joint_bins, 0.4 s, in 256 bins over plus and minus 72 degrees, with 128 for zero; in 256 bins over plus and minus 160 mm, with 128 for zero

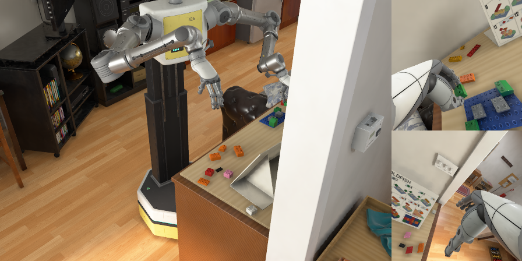R joints 71 59 -40 99 -117 90 -133, 659 -200 457, 0 0 -100, 100 0 0, 104, tips 9 -10 133, 25 112 135, 7 113 135, -11 113 131. L joints -9 74 -34 128 9 -60 86, 440 450 116, 0 0 -100, -93 -36 0, 25, tips 15 -28 134, 25 -69 135, 8 -69 135, -11 -45 62. Torso joints 901. Base. Camera 1718 -911 1187, -70 43 -57, 53 85 -2

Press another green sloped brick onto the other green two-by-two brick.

128 128 128 127 128 128 128 255 128 128 128 128 128 128 128 128 128 128 128 128 104 131 134 129 111 147 128 26 128 128 128 128 128 128 128 128 128 128 127 127 127 128 128 128
